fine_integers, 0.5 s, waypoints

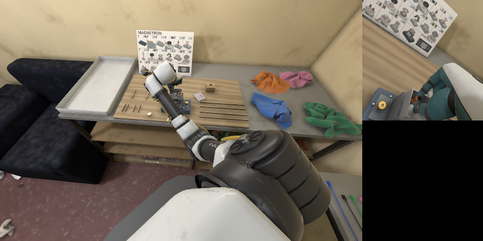R 537 -408 167, 6 -8 -99, 60 -79 10, 2, tips 15 34 125, 16 57 126, 7 45 62, -10 42 56, -22 42 51. Base. Head -41 53. Camera 49 -53 677, 45 -39 -80, -65 -76 0
53663,-40808,16666,28870,9668,462,169,1457,3439,12457,1583,5698,12604,654,4518,6245,-1041,4198,5633,-2188,4158,5123,0,0,0,-7102,9264

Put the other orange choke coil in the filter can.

53575,-40812,15420,28872,9667,455,6,1757,4739,12057,1781,4463,12188,650,4519,6234,-1052,4259,5577,-2145,4158,5105,10,-3,-1,-7091,9260
